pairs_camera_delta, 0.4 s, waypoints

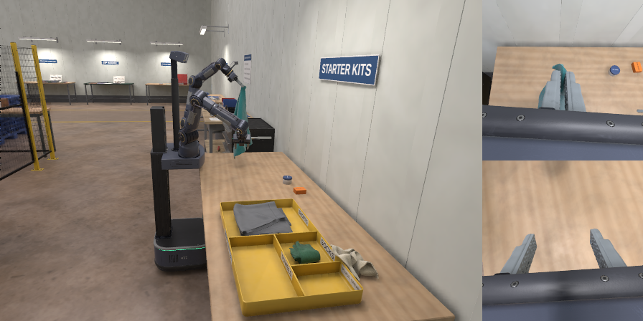R 4 -90 2010, -1 51 86, 100 3 -1, 70. L 11 -558 2232, 72 64 26, 7 30 -95, 6. Base. Camera 1594, 2 -95 -30

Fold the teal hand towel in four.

L: position x=+0 y=+0 z=+0 grip=+1 | base forward=+0 left=+0 turn_left=+0.0
